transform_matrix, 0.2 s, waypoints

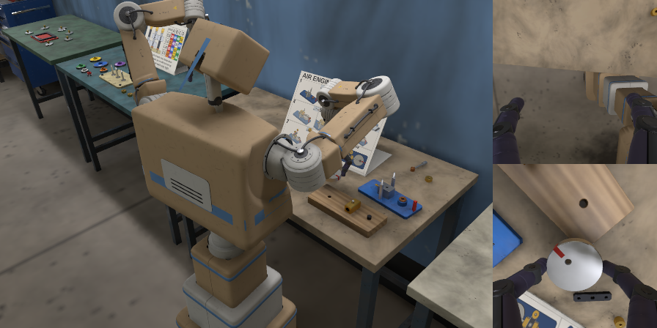R 396 -134 932, 0 1 -100, -60 80 1, 63, tips 0 -40 146, 0 39 146. L 302 363 1185, 0 0 -100, 0 -100 0, 126, tips 0 75 146, 0 -74 147. Base. Camera -673 -767 1794, 60 58 -55, 66 -75 -7
right matrix: -0.804 -0.595 0.002 0.396 -0.595 0.804 0.012 -0.134 -0.008 0.009 -1.000 0.932; gripper: 0.063; thumb: 0.000 -0.040 0.146; index: 0.000 0.039 0.146
left matrix: 1.000 -0.001 -0.002 0.302 -0.001 -1.000 0.000 0.363 -0.002 0.000 -1.000 1.185; gripper: 0.126; thumb: 0.000 0.075 0.146; index: 0.000 -0.074 0.147
base: 0.000 0.000 0.000

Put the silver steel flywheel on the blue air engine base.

right matrix: -0.810 -0.586 0.014 0.405 -0.585 0.810 0.030 -0.178 -0.029 0.016 -0.999 0.959; gripper: 0.048; thumb: 0.000 -0.017 0.141; index: 0.000 0.004 0.137
left matrix: 1.000 -0.001 -0.001 0.302 -0.001 -1.000 0.001 0.363 -0.001 -0.001 -1.000 1.185
